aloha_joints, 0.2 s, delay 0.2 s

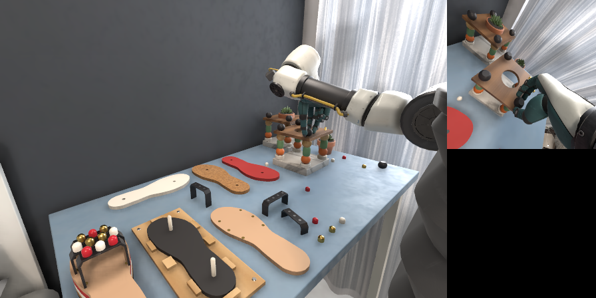R joints 23 6 82 -32 -100 78, 478 -375 147, 0 0 -100, 5 -100 0, 23, tips 15 27 124, 24 65 125, 5 65 124, -10 43 56, -22 42 51. Torso joints 439. Base. Camera 128 296 346, 70 -63 -33, -68 -73 -4
[0.398, 0.099, 1.434, -0.559, -1.738, 1.366, 0.24, 0.015, 0.027, 0.124, 0.024, 0.065, 0.125, 0.005, 0.065, 0.124, -0.010, 0.043, 0.056, -0.022, 0.042, 0.051, 0.439, 0.000, 0.000, 0.000]

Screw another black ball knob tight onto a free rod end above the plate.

[0.159, 0.311, 1.776, -0.043, -1.390, 0.602, 0.24, 0.014, 0.028, 0.124, 0.024, 0.066, 0.125, 0.005, 0.065, 0.124, -0.010, 0.043, 0.056, -0.021, 0.041, 0.051, 0.439, 0.000, 0.000, 0.000]
